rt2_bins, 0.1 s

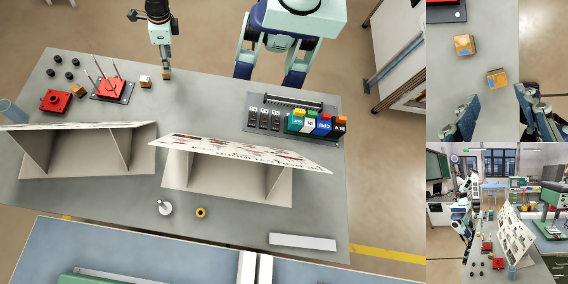R 285 -413 96, -2 0 -100, -97 -22 2, 56. Base. Camera 848 -194 778, -39 -1 -92, -16 98 5

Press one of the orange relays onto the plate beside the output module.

0 127 125 123 128 127 128 150 128 128 128
